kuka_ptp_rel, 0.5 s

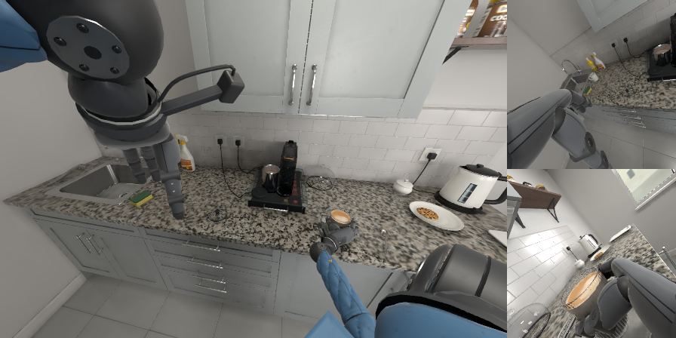R joints -6 10 27 86 -74 -57 173, 329 -675 977, 66 -72 -19, -73 -68 8, 74, tips 14 1 123, 28 92 125, 6 90 125, -16 88 121. L joints 132 5 -87 103 94 -92 98, 360 -66 1386, 0 0 -100, -100 0 0, 96, tips 17 13 122, 29 -106 124, 6 -107 125, -18 -107 121. Torso joints 521. Camera 97 -53 1551, 72 -49 -50, -56 -83 0

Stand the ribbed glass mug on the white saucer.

R: PTP_REL {A1 -0.10, A2 0.03, A3 0.09, A4 0.07, A5 0.10, A6 0.08, A7 -0.03}
R: GRIP(96.0)
R: SET_thumb({thumb_x -0.4, thumb_y -49.5, thumb_z -0.8})
R: SET_index({index_x 3.0, index_y 32.9, index_z -3.1})
R: SET_middle({middle_x 0.0, middle_y 26.4, middle_z 0.0})
R: SET_ring({ring_x -1.9, ring_y 19.3, ring_z -0.4})
L: PTP_REL {A1 0.01, A2 -0.08, A3 0.00, A4 -0.07, A5 0.00, A6 -0.01, A7 0.00}
